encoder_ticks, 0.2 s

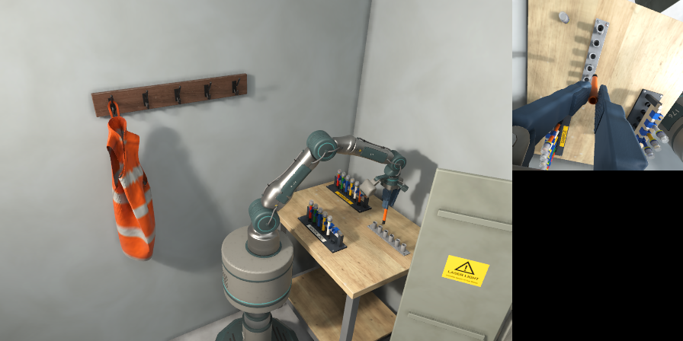R joints 5 31 81 0 66 -105, 642 -53 204, 1 0 -100, -99 -17 -1, 13. Torso joints 192. Base. Camera -385 -1270 1218, 25 84 -49, 96 -29 0
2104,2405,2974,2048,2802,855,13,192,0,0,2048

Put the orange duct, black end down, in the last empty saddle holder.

2101,2309,3077,2048,2800,858,9,192,0,0,2048
